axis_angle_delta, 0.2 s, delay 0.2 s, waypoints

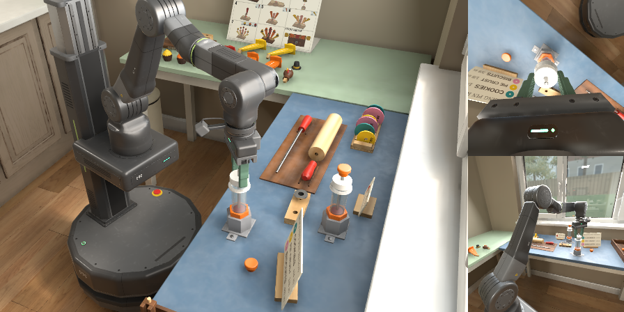R 659 -138 167, 0 0 -100, -82 57 0, 46. Camera 1196 -822 852, -51 63 -58, 78 63 0

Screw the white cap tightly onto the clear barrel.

position: -0.1 0.0 -0.3; rotation: 0.00 0.00 -1.00 39.6; gripper: 4.0
